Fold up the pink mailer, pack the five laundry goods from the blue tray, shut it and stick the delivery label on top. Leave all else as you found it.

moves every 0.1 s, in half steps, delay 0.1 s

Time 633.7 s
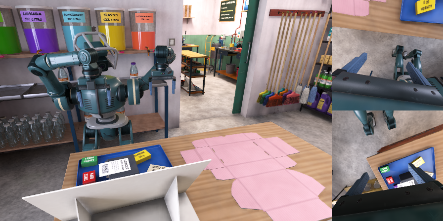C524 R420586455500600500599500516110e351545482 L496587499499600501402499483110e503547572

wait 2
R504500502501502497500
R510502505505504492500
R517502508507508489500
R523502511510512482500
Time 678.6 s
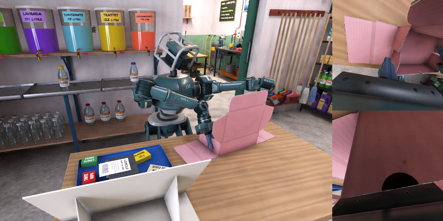C524 R558643451525579444592500540002e476571472 L622627495476597490411474462000e647594572

L597546528508500479500
L597544528509500480500
L591546526509500480500
L573556519507500484500
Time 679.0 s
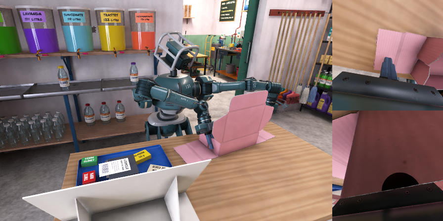C524 R558643451525579444592500540002e476571472 L642636501491600496409490461000e647597577

L550562512504500488500
L525550506
L508534502
L501516497
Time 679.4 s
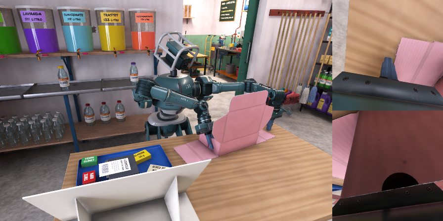C524 R558643451525579444592500540002e475571472 L654647504499600500408499461000e647599579

hold
hold
L489510497500498500500
L476508496500496500500
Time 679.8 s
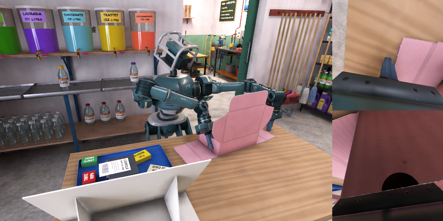C524 R558643451524579444592500540002e476571472 L654648504500600500408500460000e647599580

L464506494
L459504495500498504500
L472504496
hold
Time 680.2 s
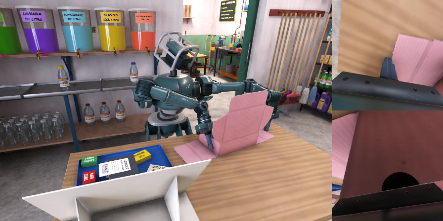C524 R558643451524579444592500540002e476571472 L650648504501600500409501458000e647599580

L485496495495502515500
L485488495490502525500
L486480492485500533500
L486474492484502538500
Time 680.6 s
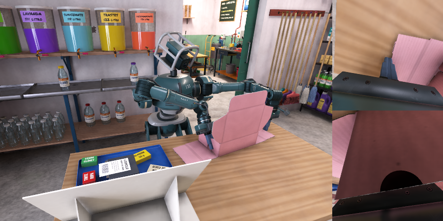C524 R557643450524579444592500540002e475571472 L649646504491600496410490458000e647599581

L482470490482502539500
L477468489482502539500
L470468486482502539500
L465468481482502539500
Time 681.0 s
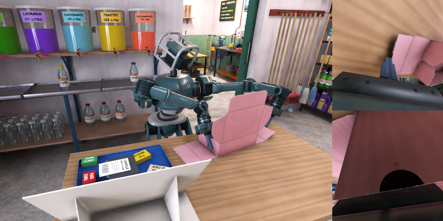C524 R557643450524579444592500540002e475571472 L647640503466593484416462461000e647600584

L456472478484502538500
L452478475485502533500
L454482479491500520500
L460490480
